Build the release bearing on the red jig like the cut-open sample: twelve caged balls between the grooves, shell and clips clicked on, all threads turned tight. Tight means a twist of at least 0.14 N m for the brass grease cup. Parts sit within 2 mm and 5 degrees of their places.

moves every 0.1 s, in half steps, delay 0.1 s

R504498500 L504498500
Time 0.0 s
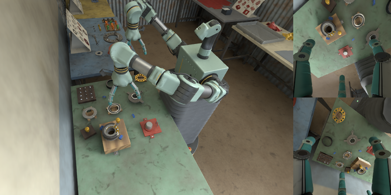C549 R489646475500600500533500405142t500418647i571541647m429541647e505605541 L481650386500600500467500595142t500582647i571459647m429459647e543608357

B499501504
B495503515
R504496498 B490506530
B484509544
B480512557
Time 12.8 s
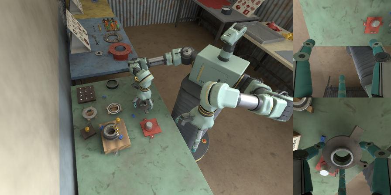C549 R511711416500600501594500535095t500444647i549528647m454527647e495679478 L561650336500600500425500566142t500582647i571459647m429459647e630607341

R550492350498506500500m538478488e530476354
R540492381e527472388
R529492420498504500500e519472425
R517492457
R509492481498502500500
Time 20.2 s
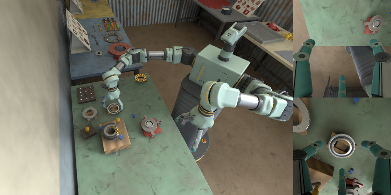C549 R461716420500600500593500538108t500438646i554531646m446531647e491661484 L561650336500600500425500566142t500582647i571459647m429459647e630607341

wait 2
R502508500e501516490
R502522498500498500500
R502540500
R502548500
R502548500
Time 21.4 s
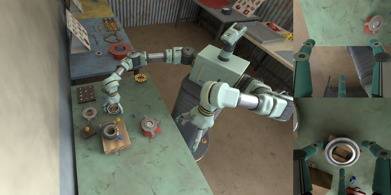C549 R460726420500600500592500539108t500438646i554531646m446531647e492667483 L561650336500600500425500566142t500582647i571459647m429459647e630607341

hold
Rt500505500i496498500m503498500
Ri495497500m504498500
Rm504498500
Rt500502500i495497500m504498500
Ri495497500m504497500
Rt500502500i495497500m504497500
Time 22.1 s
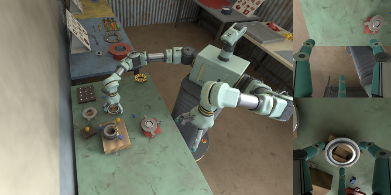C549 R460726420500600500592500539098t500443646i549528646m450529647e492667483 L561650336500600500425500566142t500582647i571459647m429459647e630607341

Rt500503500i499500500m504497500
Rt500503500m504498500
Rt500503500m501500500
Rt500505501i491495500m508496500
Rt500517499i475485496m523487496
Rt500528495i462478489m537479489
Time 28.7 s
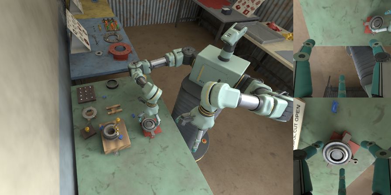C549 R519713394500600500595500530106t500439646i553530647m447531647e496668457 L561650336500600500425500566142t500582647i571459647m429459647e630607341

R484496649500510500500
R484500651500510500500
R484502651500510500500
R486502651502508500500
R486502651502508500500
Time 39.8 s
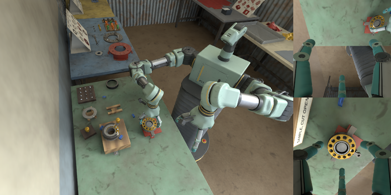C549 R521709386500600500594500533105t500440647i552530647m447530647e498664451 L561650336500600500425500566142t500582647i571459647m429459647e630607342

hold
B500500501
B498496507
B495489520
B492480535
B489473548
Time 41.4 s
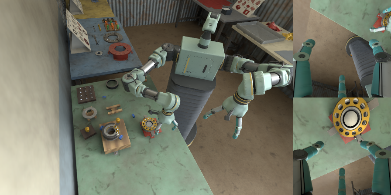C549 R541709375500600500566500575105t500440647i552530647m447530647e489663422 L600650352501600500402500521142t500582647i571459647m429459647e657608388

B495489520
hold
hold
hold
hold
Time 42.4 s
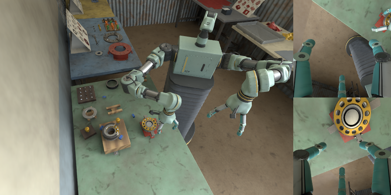C549 R540709377500600500563500577091t500450647i548527647m452527647e488664419 L604650354500600500401500516142t500582647i571459647m429459647e660607395

R384502570500512500500i490494497m510494497
R373502579500514500500t500504498i490494494m510494493
R369502581500514500500t500509492i490494490m510494490
R367502581500514500500t500512488i489494488m511494488
R369502581500514500500t500511488i490494491m510494492
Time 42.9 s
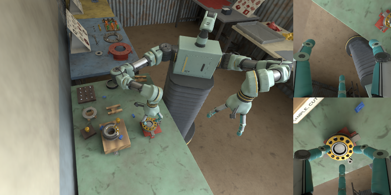C549 R518710390500600500570500572059t500461642i532518639m468518639e471664437 L604650354500600500401500516142t500582647i571459647m429459647e660608395

R369502579500514502500t500510493i491495496m509495496
R369504581502514502500i492495499m509495499
R369506581502514502500i495497500m505497500
R369506581502514500500t500503500i495497500m505497500
R369506581500516500500t500505500i496498500
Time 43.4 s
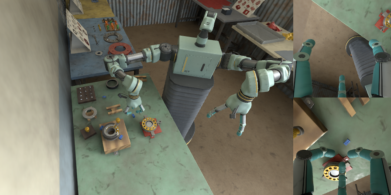C549 R492711404500600500576500565032t500473633i520511633m481511633e457662462 L604650354500600500401500516142t500582647i571459647m429459647e659608395

R369506581500516500500t500506500
R369506581500514502500t500505500
R369506581500514502500t500500499i499499499
R369506581500514502500t500501499i496498498m504498498
R369506581500514500500t500502500i500500499m501500500
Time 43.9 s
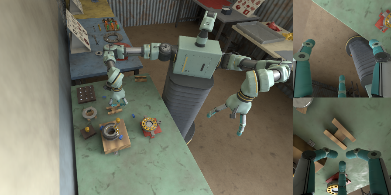C549 R466713419500600500582499557024t500478632i516509633m483510633e453658487 L604650354500600500401500516142t500582647i571459647m429459647e660608395

R369508581500514500500t500502500i498499499m503498499
R367508581500514500500i502501501m498501501
R367508581500514502500t500501500
R369506581500514502500
R369506581500514502500
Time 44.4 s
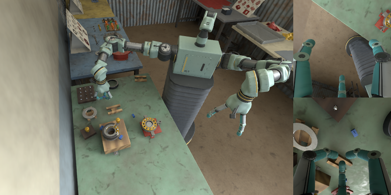C549 R440715434501600500587499550022t500481632i516509632m484509633e453652503 L604650354500600500401500516142t500582647i571459647m429459647e660608395

R369506579500514502500
R369506579500516502500
R369506581500516502500
R369506581500514502500
R373508579500514502500
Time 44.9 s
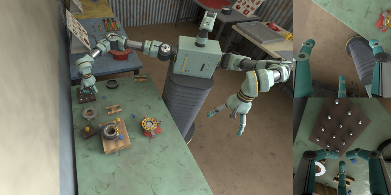C549 R415717449501600500591499541022t500481632i516509632m483510633e454650507 L604650354500600500401500516142t500582647i571459647m429459647e660608395

R379508574500512502500
R400510563500512502500
R427512547
R458508529
R481504515500502502500 L504498502
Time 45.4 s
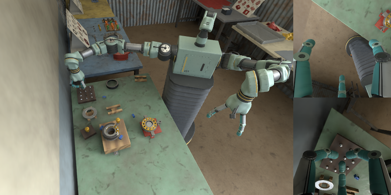C549 R394719461501600500594499534022t500481632i516509632m483510633e453654500 L604650354500600500401500516142t500582647i571459647m429459647e660608395

hold
hold
hold
hold
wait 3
R506496502
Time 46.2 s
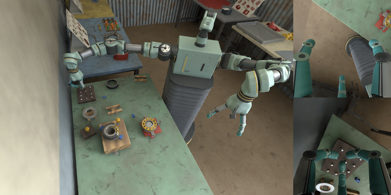C549 R392720462500600500594500533022t500481632i516509632m483510633e453655498 L604650354500600500401500516142t500582647i571459647m429459647e660608395

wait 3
R504496502
hold
hold
R500506504
R496518506
R494530506
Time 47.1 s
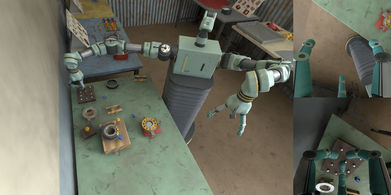C549 R392720462500600500594500533022t500481632i516509632m483510633e453655499 L604650354500600500401500516142t500582647i571459647m429459647e660608395

R496536506
R500534502
R502530504
hold
R504508504
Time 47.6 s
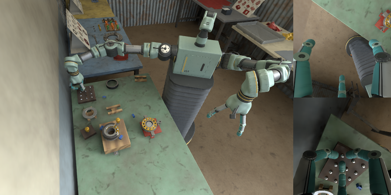C549 R391727463500600500594500533022t500481632i516509632m483510633e453657496 L604650354500600500401500516142t500582647i571459647m429459647e660608395

hold
hold
hold
Rt500504500i496498500m504498500
Rt500505500m504497500
Ri496498500m505497500
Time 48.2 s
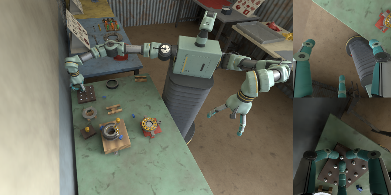C549 R391728463500600500594500533018t500483632i515509633m485509633e453657496 L604650354500600500401500516142t500582647i571459647m429459647e660608395

Rt500504500i496497500m505497500
Rt500504500i496497500m505497500
Rt500504500i496497500m505497499
Rt500499500i495498500m501500499
Rt500501499i498499498m503498498
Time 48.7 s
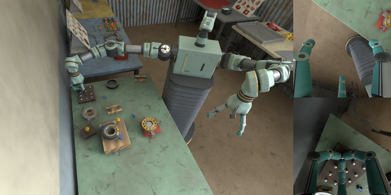C549 R391728463500600500594500533007t500488633i510505633m490506634e453657496 L604650354500600500401500516142t500582647i571459647m429459647e660608395

Rt500503497i496498496m505497496
Ri496498496m506496496
R504494500t500504498
R506480500
R512462495
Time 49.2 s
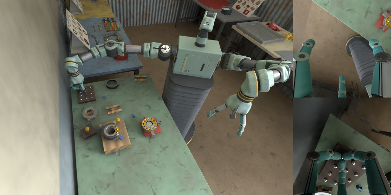C549 R391728463500600500594500533006t500488632i509505632m491505633e453657496 L604650354500600500401500516142t500582647i571459647m429459647e660608395

R533454486500502500500
R560458470500504500500
R593468452500506500500
R616476440500506500500e505476548
R632482431500508500500e507484538
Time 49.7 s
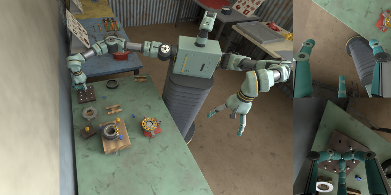C549 R400721457500600500595500531006t500488632i509505632m491505633e453653502 L604650354500600500401500516142t500582647i571459647m429459647e660608395

R638486429498508500500i495497497m506496496e502496524
R639486427498508498500t500505497i495497496m506496495e501502508
R637486427500508498500t500505496i494496495m507495494e500504494
R639486427500508498500
R639488427500508498500t500505497i495497496m506496496
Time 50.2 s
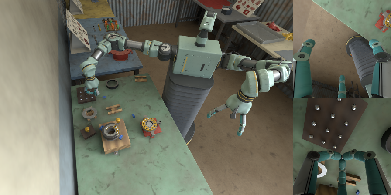C549 R425719443500600500596500526006t500488632i509505632m491505633e454651508 L604650354500600500401500516142t500582647i571459647m429459647e659608395

R639488427500508500500t500504498i496498498m505497497
R637486427500510500500
R637486427500510498500i496497497
R637486427498510498500
R637488427498508498500
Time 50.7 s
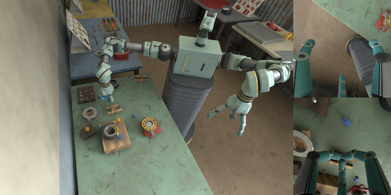C549 R452717429500600500598500520006t500488633i509505633m491505633e453653501 L604650354500600500401500516142t500582647i571459647m429459647e660608395

R637488427500508500500
R637486427500508500500
R637486427500508500500
R637486427500508500500
R637486427500508500500
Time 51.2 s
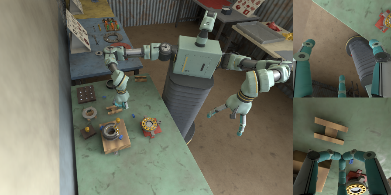C549 R478715415500600500599500515006t500488633i509505632m491505633e453660483 L604650354500600500401500516142t500582647i571459647m429459647e660608395

R637486427500508498500
R637486427500508498500
R634488429500508498500
R626490434498508500500t500504497m504496497
R603498447
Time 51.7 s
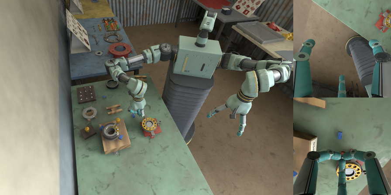C549 R503713400501600500600499510006t500488633i509505632m491505633e459666457 L604650354500600500401500516142t500582647i571459647m429459647e660608395

R574506463500504500500
R543508479
hold
hold
R504498502498500500500
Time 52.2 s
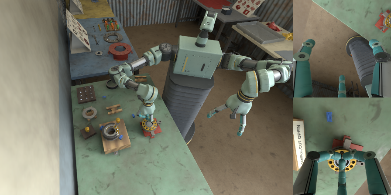C549 R515715394500600500600500507006t500488632i509505632m491505633e467668444 L604650354500600500401500516142t500582647i571459647m429459647e660607395

hold
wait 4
R500496502
hold
hold
R500506502
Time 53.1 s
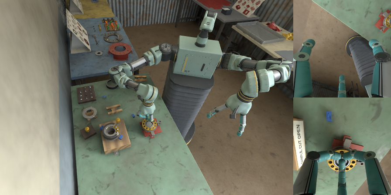C549 R515715394500600500600500507006t500488632i509505632m491505633e467669444 L604650354500600500401500516142t500582647i571459647m429459647e660607395

R500516500
R500522500
R500522500500498500500
R502514502
hold
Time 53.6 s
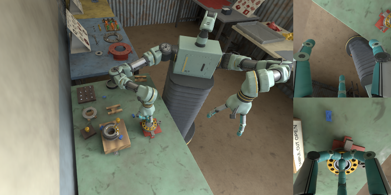C549 R515718394500600500600500508006t500488632i509505632m491505633e467670444 L604650354500600500401500516142t500582647i571459647m429459647e659607395

hold
hold
R502498502
Ri497497498m504496497
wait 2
R502496502t500502498i498499498m502498498
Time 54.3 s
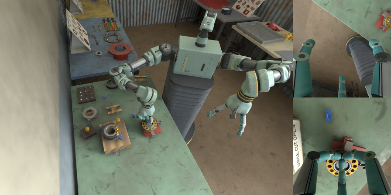C549 R515719394501600500600500508006t500488633i510505633m491505633e467671444 L604650354500600500401500516142t500582647i571459647m429459647e659607395

R502494502t500501500i499500500m501500500
Rt500498500i501501500m499501500
R502490502t500497500i503502500m497502500
R498480504t500495500i504502500m496502500
R490470507t500494500i506504500m493504500
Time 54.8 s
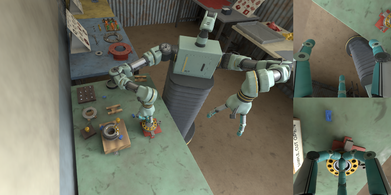C549 R515718394501600500600500508009t500487633i510506632m490506633e467671444 L604650354500600500401500516142t500582647i571459647m429459647e660607395

R465470520500498500500t500496500m495503500
R436476536500496500500
R405488552500494500500
R382496564500494500500
R370504571500492500500
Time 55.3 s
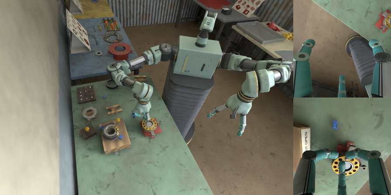C549 R507714398501600500600500510022t500481633i516509633m484509633e462667451 L604650354500600500401500516142t500582647i571459647m429459647e660607395

R367506573500492502500
R365506573500492502500
R365506573500492502500
R365506573500492502500
R365506573500490500500
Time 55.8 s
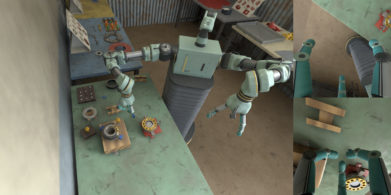C549 R481716411500600500599500515022t500481633i516509633m483509633e454662476 L604650354500600500401500516142t500582647i571459647m429459647e660608395

R365506573500490500500
R363506573500492500500
R363506573500492502500
R365508573500492502500
R365506573500492502500
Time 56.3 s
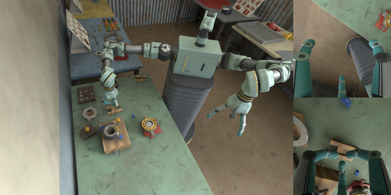C549 R454718424501600500598499521022t500481633i516509633m483509633e452656495 L604650354500600500401500516142t500582647i571459647m429459647e660608395

R365506573500492502500
R363506573500492502500
R365506575500492502500
R365506575500492502500
R365508573500492502500
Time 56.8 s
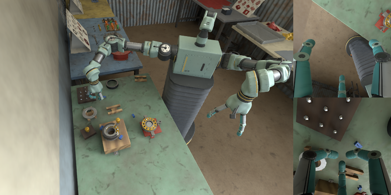C549 R428720438501600500597499526022t500481633i516509633m483509633e453652503 L604650354500600500401500516142t500582647i571459647m429459647e660608395

R365508573500490502500
R368510571500490502500
R388516562
R411524550500494502500
R446532532
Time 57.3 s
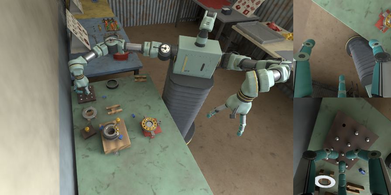C549 R402722451501600500595499532022t500481633i516509633m483509633e453654499 L604650354500600500401500516142t500582647i571459647m429459647e660608395

R473534518
R491526509
hold
hold
hold
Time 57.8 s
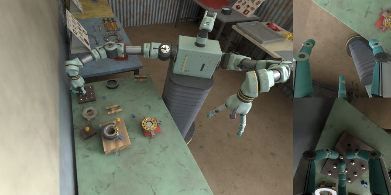C549 R394728455500600500594500533022t500481633i516509633m483509633e452658494 L604650354500600500401500516142t500582647i571459647m429459647e660608395

hold
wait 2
R506496502
hold
R506496502
hold
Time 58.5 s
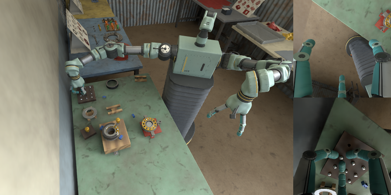C549 R394728455500600500594500533022t500481633i516509633m483509633e452658494 L604650354500600500401500516142t500582647i571459647m429459647e660608395

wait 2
Rt500506500i496498500m505497500
hold
Rt500505500i496497500m505497499
Rt500504500i496497500m505497499
Rt500499500i496497500m505497500
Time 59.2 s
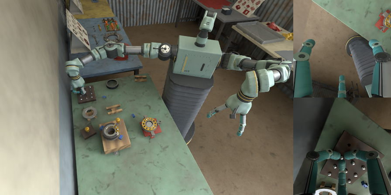C549 R394728455500600500594500533011t500487633i512507633m488507633e452658494 L604650354500600500401500516142t500582647i571459647m429459647e660608395

Ri495498500
Ri495498500m499501500
Rt500501499i499500499m502499498
Rt500504498i497498496m505498496
Rt500505498i496498496m507496496
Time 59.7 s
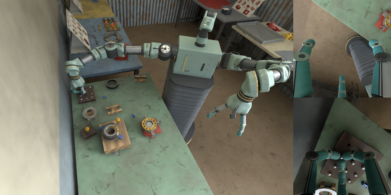C549 R394728455500600500594500533008t500486632i509505633m490505633e452658494 L604650354500600500401500516142t500582647i571459647m429459647e660608395

R504488502
R506470502
R520458493
R541454481498498500500
R572462463498496500500
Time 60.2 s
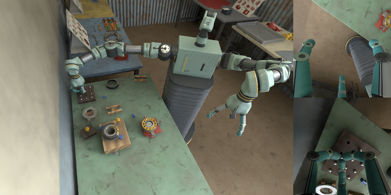C549 R395725454500600500594500533006t500487632i508505632m491505633e452657495 L604650354500600500401500516142t500582647i571459647m429459647e660608395

R599470449500494500500
R618478438500492500500
R628484433500492498500
R632486431500490498500t500504497i495497497m506496495
R634488431500492498500t500505496i494497496m507496494
